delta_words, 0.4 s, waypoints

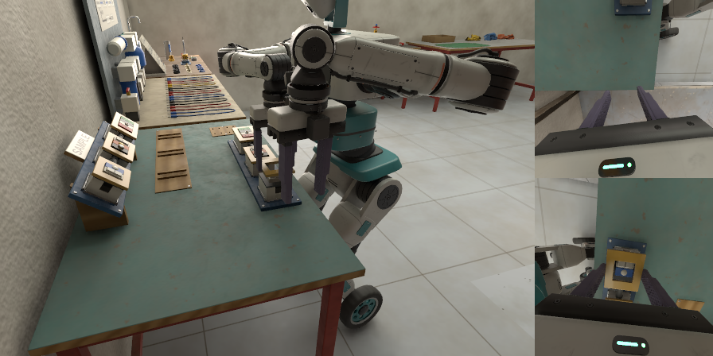R 20 400 801, 0 100 -1, -96 0 -29, 83. L 67 321 523, 0 100 0, 91 0 41, 62. Base. Camera 508, 0 49 87, 100 1 0

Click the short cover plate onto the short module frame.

R left 1 down 4 tipaway 0 close 10 L right 0 B500500500
